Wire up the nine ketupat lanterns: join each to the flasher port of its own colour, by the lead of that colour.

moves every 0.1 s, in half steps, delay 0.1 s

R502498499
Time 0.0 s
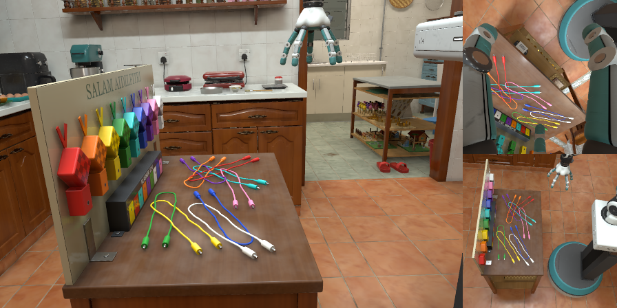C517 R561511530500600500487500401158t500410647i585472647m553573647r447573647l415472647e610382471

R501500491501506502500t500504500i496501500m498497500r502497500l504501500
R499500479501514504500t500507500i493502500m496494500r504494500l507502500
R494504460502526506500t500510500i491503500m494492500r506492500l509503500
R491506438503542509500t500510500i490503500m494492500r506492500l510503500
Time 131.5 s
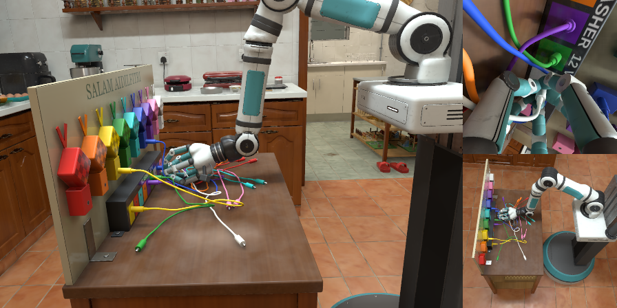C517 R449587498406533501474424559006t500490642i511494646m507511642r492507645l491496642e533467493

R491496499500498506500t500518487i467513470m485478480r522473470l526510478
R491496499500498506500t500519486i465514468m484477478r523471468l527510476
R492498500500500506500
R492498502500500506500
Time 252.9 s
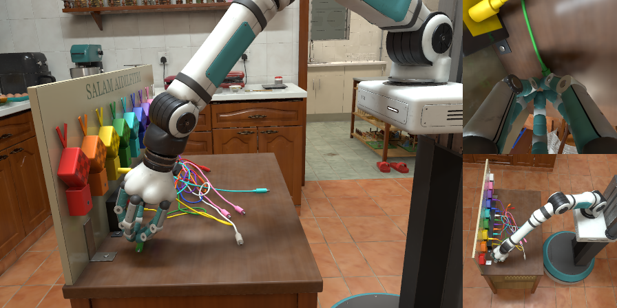C517 R450587407462593500528512405008t500488647i512496647m507510647r493510647l488496647e542461441

hold
hold
R490504501
R477510499
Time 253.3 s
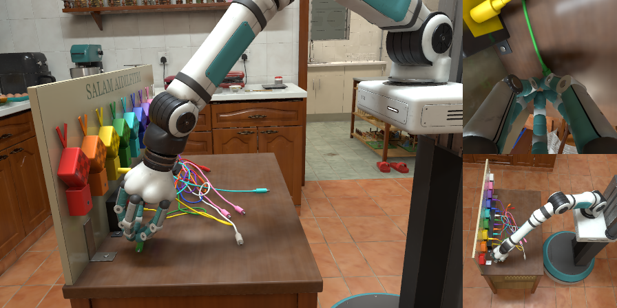C517 R450586408462593500528512405008t500488647i512496647m507510647r493510647l488496647e542461441

R477514501
R485512500
R494514502498500501500
R501514502
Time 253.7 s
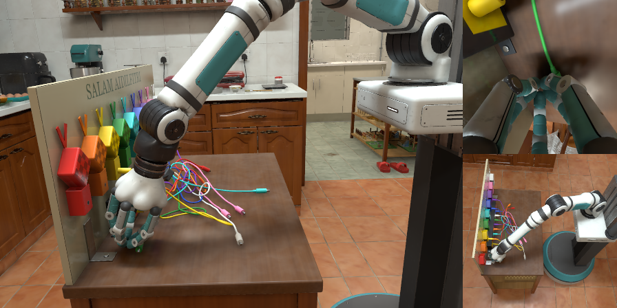C517 R445590407463593500528512405008t500488647i512496647m507510647r493510647l488496647e540466441

R509508501
R521506502
R534506500
R544506501m500499500
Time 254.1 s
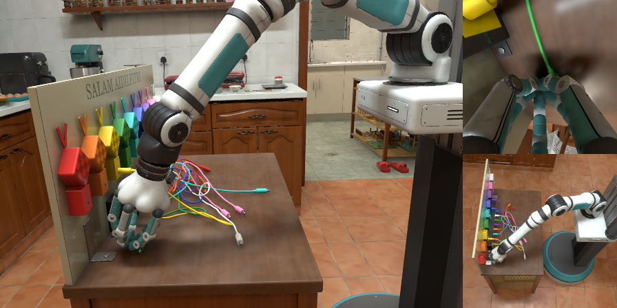C517 R447591407462593500528511405007t500488647i509496646m506510646r492510647l488496647e540466441

R551508501l502501499
R549508504i503502501
R540508502t500501499
R532504503i505502501
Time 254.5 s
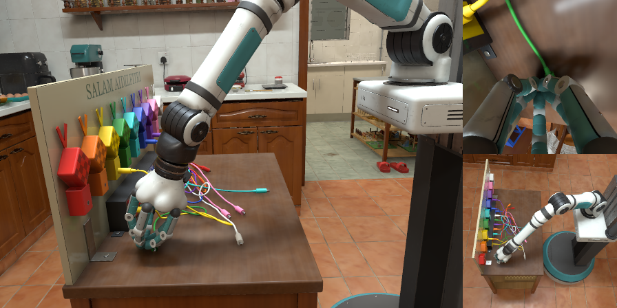C517 R455591407462592500528511405007t500488647i508496645m505509646r492510647l488496647e543460440

R522494504i506502502m502499501
R513482502m501499500
R507464502i503501502
R502452501i499501500
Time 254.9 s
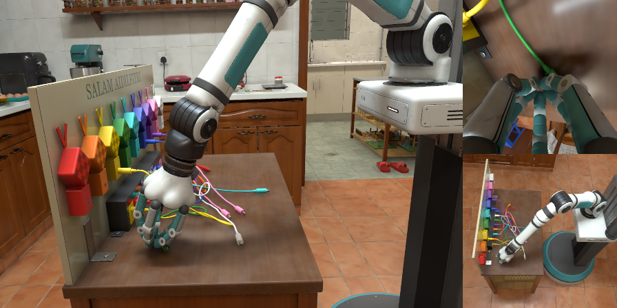C517 R459588407462593500528511405008t500488647i513497647m507510648r493510647l488496647e545457440

R503466503
Rm499499499
R501498502i498500499
hold
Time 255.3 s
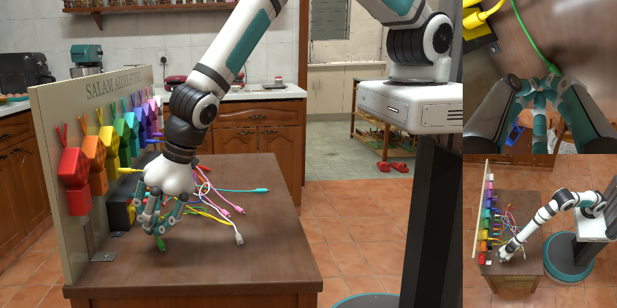C517 R459583407462593500528511405008t500488647i513497648m507510647r493510647l488496647e547453441

Ri498501499
R502496501
R502494501499504498500t500496500i502500499m502502499r498502499l497499499
R500492500499508496500t500493500i505498499m504505499r496505499l494498499
R500490500499518490500t500490500i508497500m506508500r495508500l491497500
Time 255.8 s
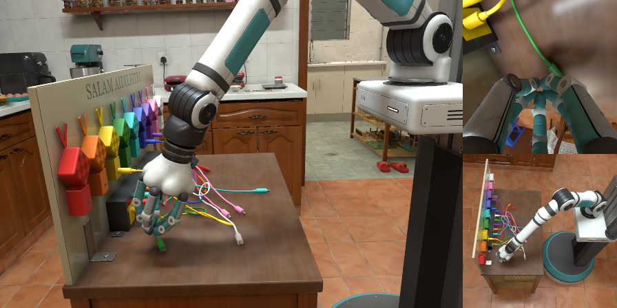C517 R459583407463593500527511404009t500487646i512497647m507510647r493510647l488496647e547453441

R499488498497528482500t500490500i510497500m506508500r494508500l490497500
R499488498492536473500r496506500
R499490498487542464500t500497500
R499492496483542463500i502499500
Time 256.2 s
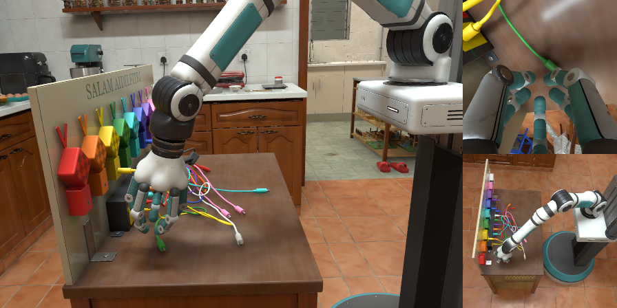C517 R459581407476597503509506401029t500476646i521494646m513518646r487518646l479493646e545456441

R499496498482534468500r499501500
R500496500486524475500i500499500
R500496500490514482500
R501498502493508492500
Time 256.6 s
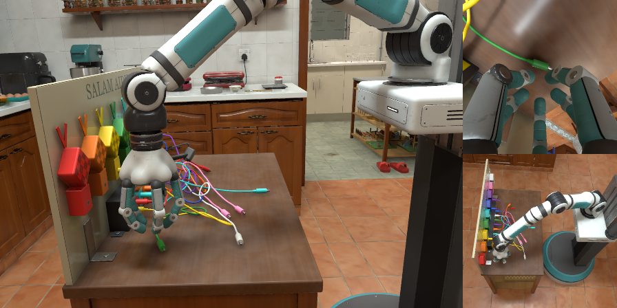C517 R459580406499600495483495402032t500475647i523493646m514519646r486520646l477493646e539464444

hold
hold
hold
hold
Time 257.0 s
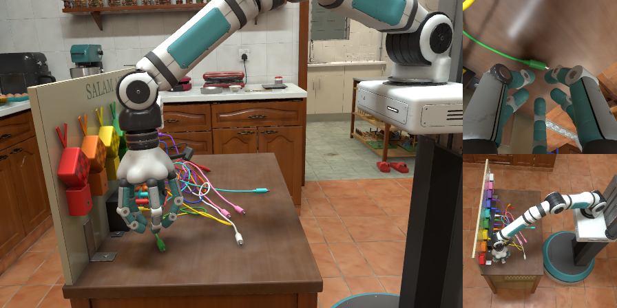C517 R459580406503600492480493402032t500475647i523493646m514519646r486520646l477493646e538466445

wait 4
R504508507497500497500
R508518512494500495500
R510528518493500496500
R510534518491500497500
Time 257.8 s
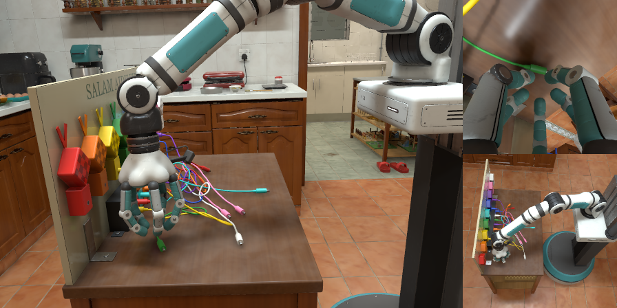C517 R460583407505599490479491403032t500475647i523493646m514519646r486520646l477493646e537467446

R508534512493500498500
R504526507
R503520503
R503516503
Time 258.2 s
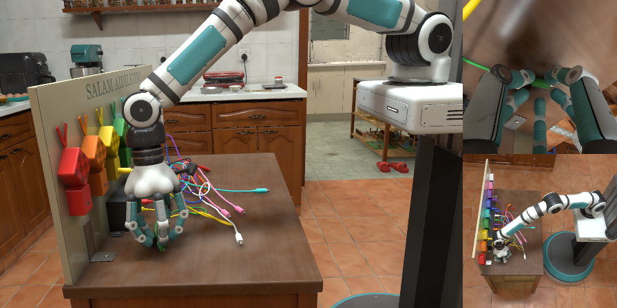C517 R461590409507599486479488403032t500475647i523493646m514519646r486520646l477493646e536470447

R502510501507500502500
R504504499512498507500
R506506498512498507500
R504506499512500505500
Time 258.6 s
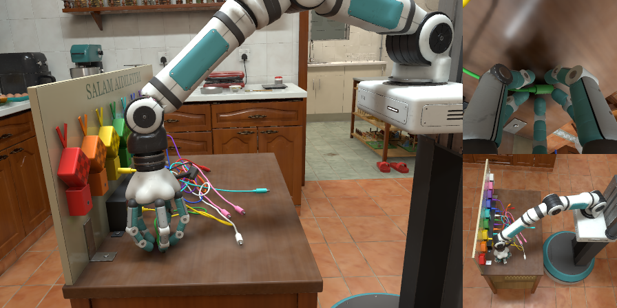C517 R461592408504600491480492402034t500475647i523493646m515521646r486520646l477493646e536471446

hold
hold
R502500501501500502500m500500501
Rl500500501
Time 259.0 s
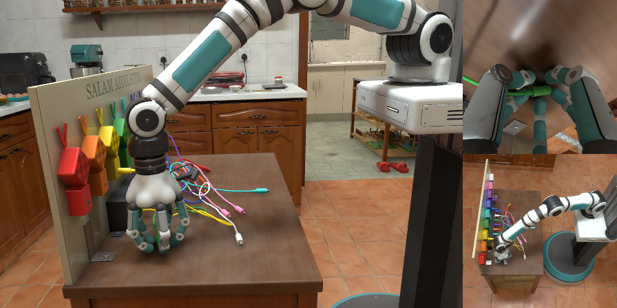C517 R461593408503600496480496402032t500476646i523493646m515520646r486520646l477493646e536471444

hold
Rt500501500i499500500r501499500
R503500503t500504500i496501500r503496500l504501500
Rl505501500
Rt500504500i496502500r503496500l505501500
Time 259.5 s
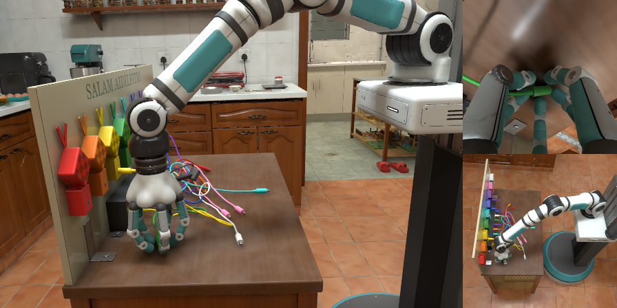C517 R461593408502600496480496402030t500478646i521493647m515520647r487518647l479493647e537471444

R504500499t500504500i495502500r503496500l505501500
R505496496t500504500r503496500l505502500
R506492498t500504500i495501500r503496500
R502486501t500504500i495501500r503496500l505502500
